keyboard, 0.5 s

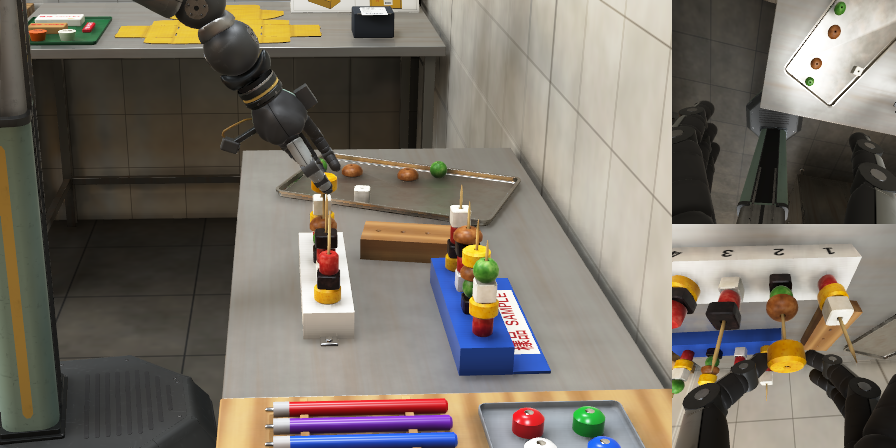R -18 544 1550, 54 84 8, -12 -2 99, 34, tips 0 -24 144, 23 103 128, 0 27 147, -23 33 147. L -41 312 2144, 0 100 0, 19 0 -98, 126, tips 0 76 145, 23 -74 147, 0 -74 147, -23 -74 147. Base. Camera 717, 0 37 93, 100 0 0

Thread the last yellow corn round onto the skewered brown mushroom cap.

R> f40 s1 x15
